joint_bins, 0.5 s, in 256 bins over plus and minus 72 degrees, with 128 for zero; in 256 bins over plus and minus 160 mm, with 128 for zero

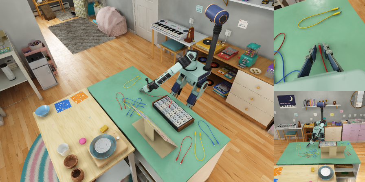R joints -31 64 -40 100 -20 28 113, 544 -191 24, 6 -71 -70, -100 -9 0, 26. Torso joints 345. Base. Camera 1348 976 1342, -39 -62 -68, -81 58 -6

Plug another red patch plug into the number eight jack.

128 128 128 128 128 128 128 29 128 128 128 128
